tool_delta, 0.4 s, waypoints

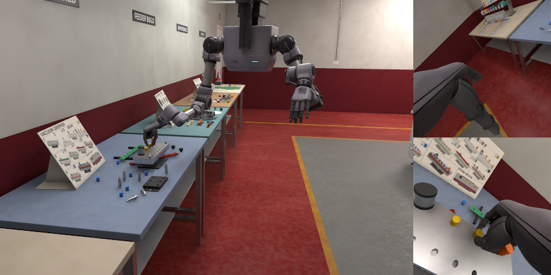R -318 512 1892, -9 100 1, -98 -9 17, 4, tips 16 33 124, 21 58 126, 5 45 63, -12 43 56, -28 40 51. L 397 280 1500, 0 100 0, 41 0 91, 96, tips 15 12 123, 26 -105 124, 5 -106 125, -16 -106 122, -40 -102 103. Base. Camera 615, 0 24 97, 100 -1 0

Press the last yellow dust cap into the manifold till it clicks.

R500500506500500500496t504524491i498475488m500500500r500499501l500500500 L500500500i500500500m500500500 B500500500
